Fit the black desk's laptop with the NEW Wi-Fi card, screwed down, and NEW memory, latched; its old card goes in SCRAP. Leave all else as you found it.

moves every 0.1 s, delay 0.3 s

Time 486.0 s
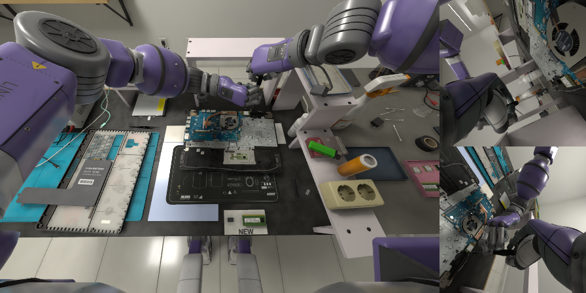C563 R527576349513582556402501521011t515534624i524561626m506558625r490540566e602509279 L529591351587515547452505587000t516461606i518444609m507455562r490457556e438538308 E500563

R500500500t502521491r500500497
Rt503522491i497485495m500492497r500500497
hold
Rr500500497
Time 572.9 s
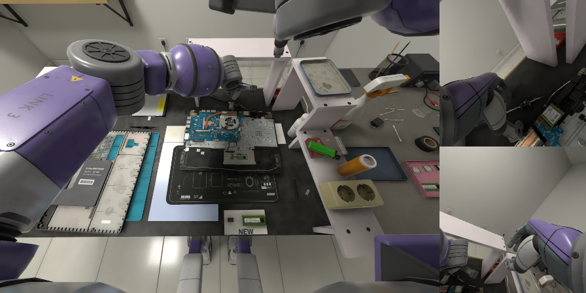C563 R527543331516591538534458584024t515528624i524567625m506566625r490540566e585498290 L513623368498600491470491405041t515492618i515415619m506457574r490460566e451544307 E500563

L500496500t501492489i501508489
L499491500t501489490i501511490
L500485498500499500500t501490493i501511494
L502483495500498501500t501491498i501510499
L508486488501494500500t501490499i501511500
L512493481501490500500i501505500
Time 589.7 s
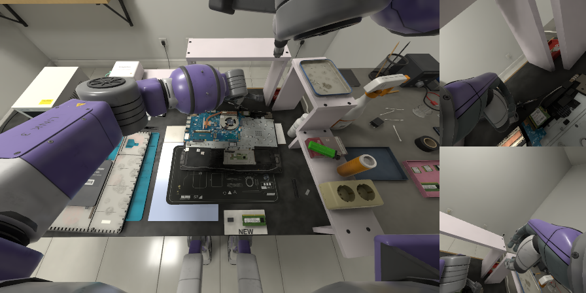C563 R527543331516591538534458584024t515528624i524567625m506566625r490540566e585498290 L516622365501600503479503402000t518460606i519448608m507456565r490458557e446556303 E500563

Li499493500m500500506r500501506
Lm500500505r500501505
Lm499500504
Lr500501502
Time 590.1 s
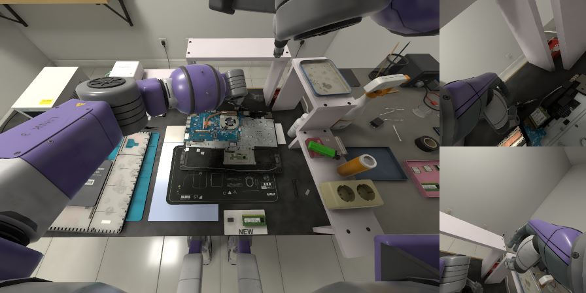C563 R527543331516591538534458584024t515528624i524567625m506566625r490540566e585498290 L516622365501600503479503402002t518466606i519441608m507456568r490459560e446556303 E500563

hold
Lr500500501
hold
hold
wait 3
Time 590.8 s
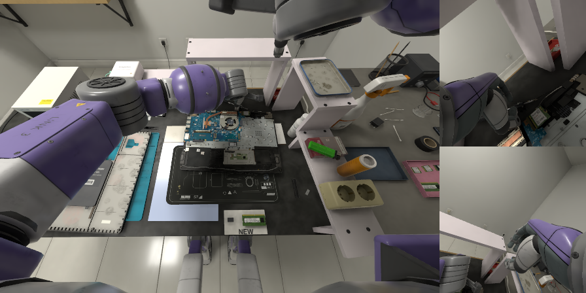C563 R527543331516591538534458584024t515528624i524567625m506566625r490540566e585498290 L516622365501600503479503402005t518468606i518438608m506456574r490460566e446556303 E500563

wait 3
L501497499
L502494496
L504492491500502500500
L507492485500503500500
L511495478500505500500
L514498471500508500500e494500500
L515500467500509500500e496500500
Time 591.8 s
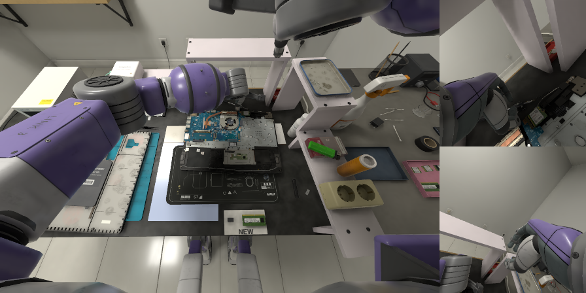C563 R527543331516591538534458584024t515528624i524567625m506566625r490540566e585498290 L517620363501600503478503403005t518468606i518438608m506456574r490460566e445556303 E500563

L514501470500508500500e498501500
L512504476499506500500
L507507485499504500500
L504507493
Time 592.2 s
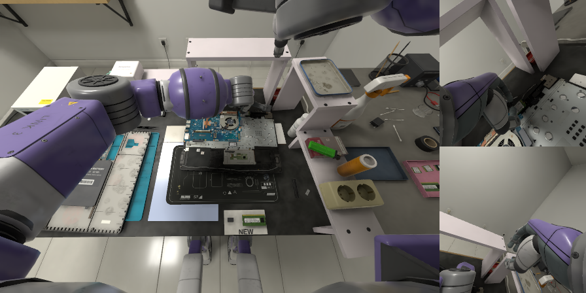C563 R527543331516591538534458584024t515528624i524567625m506566625r490540566e585498290 L523619351501600504468504405006t518468606i518438608m506456574r490460566e443556303 E500563

L501506498
hold
hold
hold
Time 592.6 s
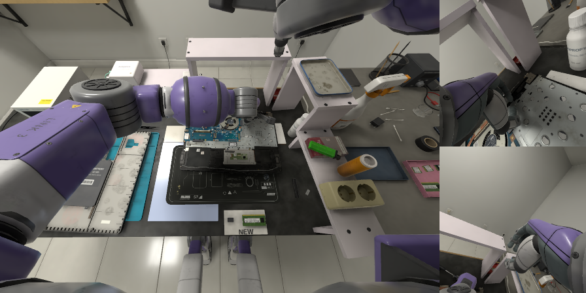C563 R527542331516591538534458584024t515528624i524567625m506566625r490540566e585498290 L526621344501600503462503408006t518468606i518438608m506456574r490460566e443557302 E500563

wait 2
L500502502
L500504502
L501504501
L501503500
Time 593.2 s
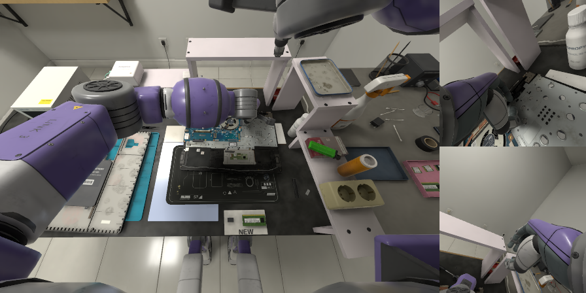C563 R527542331516591538534458584024t515528624i524567625m506566625r490540566e585498290 L526622344501600503462503408006t518468606i518438608m506456574r490460566e444558302 E500563

L500503500
L499503500
Li499500501
Lt499500501
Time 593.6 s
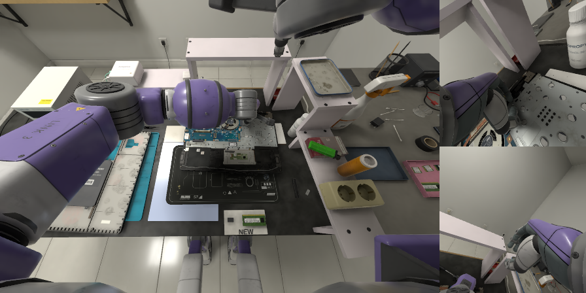C563 R527542331516591538534458584024t515528624i524567625m506566625r490540566e585498290 L526623344502600503462503408005t518468606i518438607m506456574r490460566e444558302 E500563

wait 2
Lt500498500i500503500
Lt500496500i501505500
Lt500496500
Li500505500
Li500505500
Lt500499500
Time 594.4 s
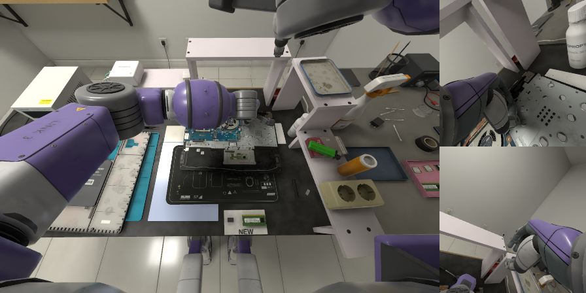C563 R527542331516591538534458584024t515528624i524567625m506566625r490540566e585498290 L527623344502600503462504408004t517467606i518439608m506456574r490460566e444558302 E500563

Lt500498500i501505500
Lt500497500
Lt500497500
Lt500501500i499500500
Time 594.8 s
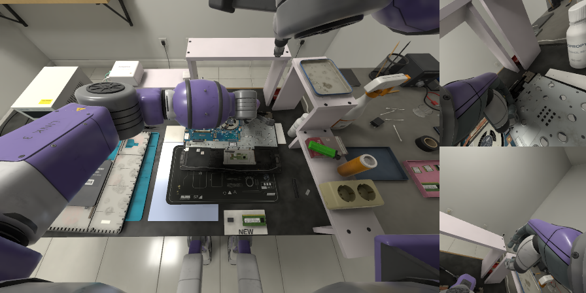C563 R527542331516591538534458584024t515528624i524567625m506566625r490540566e585498290 L526623344502600503462504408000t518463606i519446608m506456574r490460566e444558302 E500563

Lt500498498i500502498m500500498r500500498
Li500503498m500500497r500500497
Lt501497499m500500497r500500497
Lm500500497r500500497
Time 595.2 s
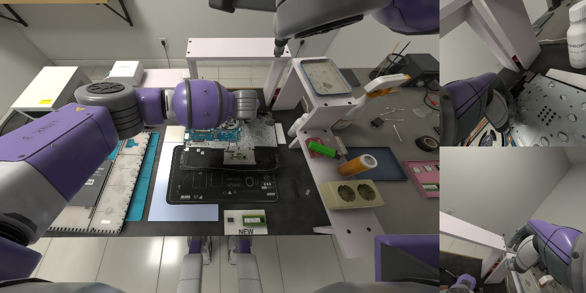C563 R527542331516591538534458584024t515528624i524567625m506566625r490540566e585498290 L526623344502600503462504408000t517461606i519448608m506456574r490460566e444558302 E500563

Lm500500497r500500497
Lt500498499m500500497r500500497
Lm500500497r500500497
Lm500500497r500499498
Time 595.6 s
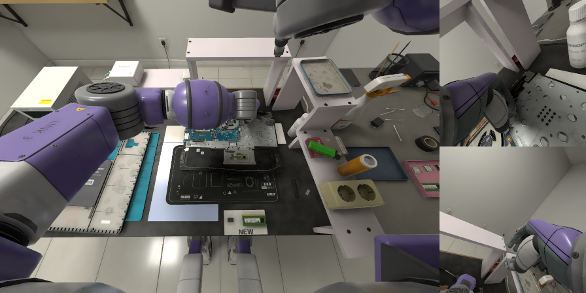C563 R527542331516591538534458584024t515528624i524567625m506566625r490540566e585498290 L526623344502600503462504408000t518460605i519449606m506456570r490460563e444558302 E500563

L499500500m500500497r500499498
L499497500
L499496500i500503499r500499499
L500495500r500499499
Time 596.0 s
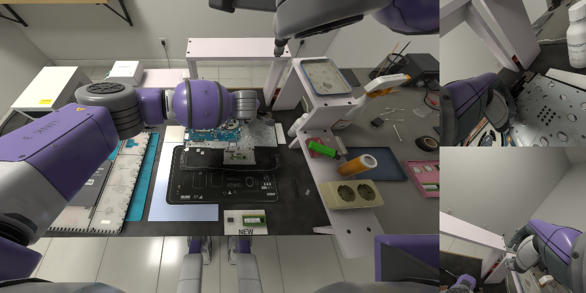C563 R527542331516591538534458584024t515528624i524567625m506566625r490540566e585498290 L526623344502600503462504408000t518460605i519449607m506456567r490459559e444558302 E500563

L501492500
L500491502
L496492509t501497499
L492495517499502500500
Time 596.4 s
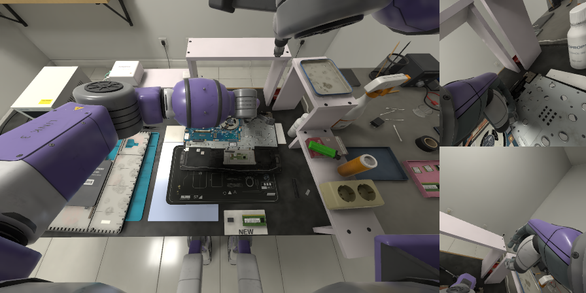C563 R527542331516591538534458584024t515528624i524567625m506566625r490540566e585498290 L526622344502600503462503408000t517461605i519449607m506456565r490458557e444558302 E500563

L489498527499503501500t500499500i500501500m500500501r500500501e498490503
L487500533499503501500m500500502r500500502e501489504
L486501534499503500500i500502499r500501502
L486502533499503500500t500498499m500500502r500501502
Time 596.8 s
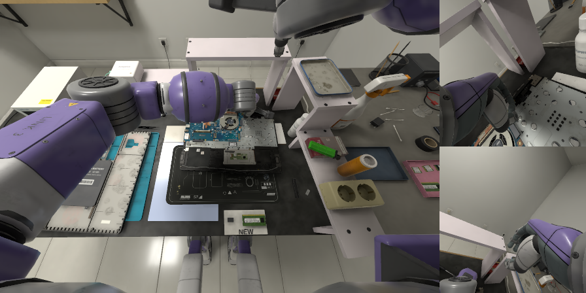C563 R527542331516591538534458584024t515528624i524567625m506566625r490540566e585498290 L524618348501600503461503408000t518460606i519449607m506456565r490458557e443556303 E500563

L486501534499503500500
L488503530499503501500
L492507520498502501500m500500501
L497511509498501501500
